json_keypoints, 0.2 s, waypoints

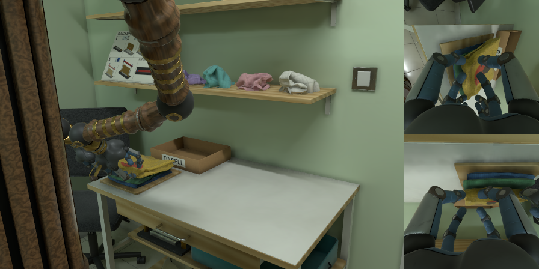R 497 321 103, 72 0 -70, 49 71 51, 46, tips 0 -33 179, 33 0 179, 0 33 179, -33 0 179. L 499 470 103, 71 0 -70, 50 71 50, 46, tips 0 33 179, 32 0 179, 1 -33 179, -32 0 179. Base. Camera -357 -725 617, 76 59 -28, 61 -79 -4
{"right": {"points": [410.6, 320.9, 187.1, 480.5, 298.0, 86.7, 512.9, 344.4, 120.2], "thumb": [0.0, -32.8, 178.7], "index": [33.2, -0.4, 179.1], "middle": [0.1, 32.6, 179.0], "ring": [-33.0, 0.0, 179.1]}, "left": {"points": [413.5, 469.6, 187.3, 515.5, 493.1, 120.0, 482.6, 446.1, 86.5], "thumb": [0.0, 33.1, 178.9], "index": [32.3, -0.2, 178.6], "middle": [0.8, -32.9, 179.2], "ring": [-32.4, 0.0, 178.8]}, "base": [0.0, 0.0, 0.000]}

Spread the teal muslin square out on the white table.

{"right": {"points": [411.9, 317.9, 212.0, 477.8, 294.1, 109.1, 511.4, 340.8, 140.8], "thumb": [0.0, -32.9, 178.7], "index": [33.1, -0.5, 179.2], "middle": [0.1, 32.3, 179.0], "ring": [-33.1, 0.0, 179.0]}, "left": {"points": [414.4, 469.1, 211.0, 513.7, 492.8, 139.9, 479.7, 446.1, 107.6], "thumb": [0.0, 33.2, 178.8], "index": [31.9, -0.3, 178.9], "middle": [0.3, -32.4, 179.2], "ring": [-32.0, 0.0, 178.8]}}
